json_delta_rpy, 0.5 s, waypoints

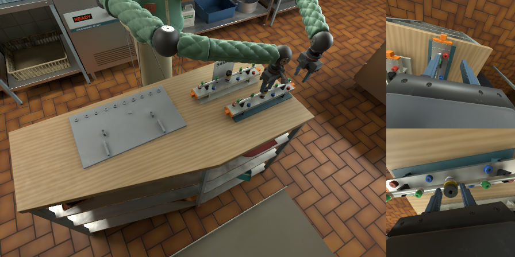R 744 414 119, 0 0 -100, 22 -97 0, 44. L 744 613 149, 0 0 -100, 99 16 0, 49. Base. Camera 1357 -246 938, -50 22 -84, 33 94 5

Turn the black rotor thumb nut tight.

{"right": {"position": {"x": -0.5, "y": 0.3, "z": 0.0}, "rotation": {"roll": 0.0, "pitch": -0.2, "yaw": 43.1}}, "left": {"position": {"x": 0.1, "y": -0.1, "z": 0.2}}}
